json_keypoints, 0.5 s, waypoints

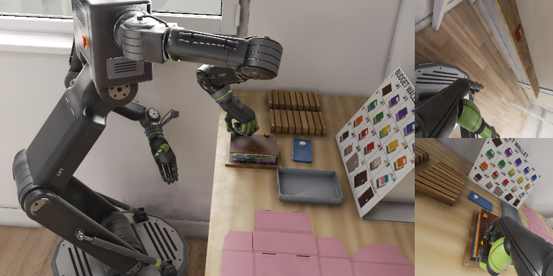R 342 -243 824, 0 1 -100, 71 -70 0, 5, tips 17 32 107, 18 61 108, 6 43 74, -10 40 66, -21 39 60. L 175 -23 607, -40 -91 -8, -52 16 84, 96, tips 15 12 123, 21 -106 124, 4 -106 125, -13 -107 122, -28 -104 102. Base. Camera -338 -1427 1616, 37 78 -51, 91 -41 3
{"right": {"points": [342.2, -243.5, 943.7, 333.5, -233.9, 823.7, 351.4, -251.6, 823.6], "thumb": [17.3, 31.9, 106.9], "index": [18.3, 60.9, 108.1], "middle": [6.1, 43.3, 74.0], "ring": [-9.7, 40.2, 66.1], "little": [-20.9, 39.0, 59.8]}, "left": {"points": [222.7, 86.3, 616.6, 144.8, -14.4, 655.9, 205.3, -32.4, 558.6], "thumb": [15.0, 12.0, 123.1], "index": [21.1, -105.7, 124.2], "middle": [4.0, -106.2, 125.3], "ring": [-12.6, -106.9, 121.5], "little": [-28.2, -104.4, 102.2]}, "base": [0.0, 0.0, 0.000]}

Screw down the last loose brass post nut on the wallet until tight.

{"right": {"points": [342.2, -240.8, 943.6, 343.8, -230.9, 823.6, 340.6, -250.7, 823.6], "thumb": [20.5, 55.4, 92.1], "index": [22.9, 38.3, 93.4], "middle": [6.2, 43.3, 68.2], "ring": [-9.7, 40.1, 60.6], "little": [-20.1, 40.1, 54.9]}, "left": {"points": [223.1, 86.2, 616.5, 145.1, -14.5, 655.8, 205.6, -32.5, 558.5]}, "base": [0.2, 0.1, 0.000]}
